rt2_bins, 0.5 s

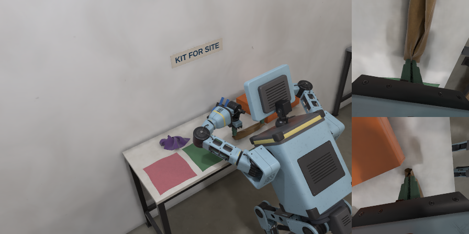R 448 -131 45, -1 -5 -100, -100 8 1, 3. L 462 97 45, 1 -1 -100, -99 10 -1, 3. Base. Camera -668 1016 1213, 75 -34 -56, -49 -86 -13

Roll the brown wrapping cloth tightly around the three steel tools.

0 141 127 114 126 127 128 242 141 127 114 128 128 128 242 128 128 128
